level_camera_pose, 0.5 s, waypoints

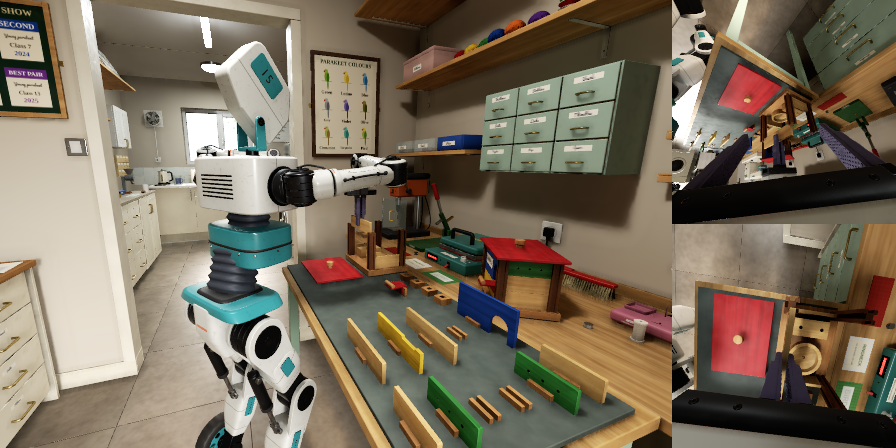R 102 250 1262, 0 100 0, 94 0 34, 8. L -131 146 1418, 66 68 -31, 42 0 91, 128. Base. Camera 1240, 0 20 98, 100 0 0
R525562566500600500594500534008 L467536605566568469542500591128 B500500500

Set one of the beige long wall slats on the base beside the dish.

R526584566500600500594500534000
